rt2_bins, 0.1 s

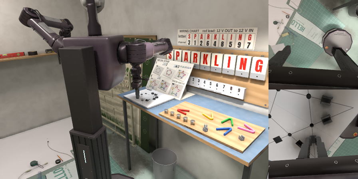R 460 -56 35, 0 0 -100, -100 -9 0, 15. L 327 463 332, 0 0 -100, 0 -100 0, 110. Base. Camera -777 -601 571, 86 40 -33, 40 -91 -5

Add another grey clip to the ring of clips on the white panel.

0 128 127 127 128 128 128 255 128 128 128 128 128 128 0 128 128 128
